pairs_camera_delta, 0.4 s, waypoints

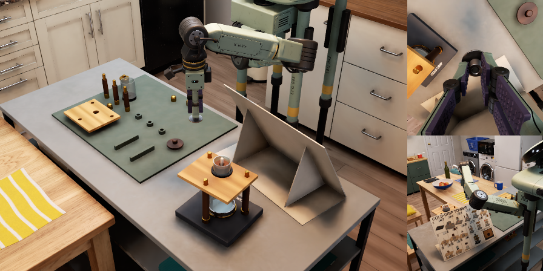R -24 -76 1432, 1 81 59, -5 -59 81, 16. Base. Camera 1828, -1 -81 -58

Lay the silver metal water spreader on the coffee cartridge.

position x=+58 y=+77 z=-115 rotation rx=-0.3 ry=-3.4 rz=-2.6 grip=-7 | base forward=+0 left=+0 turn_left=+0.0
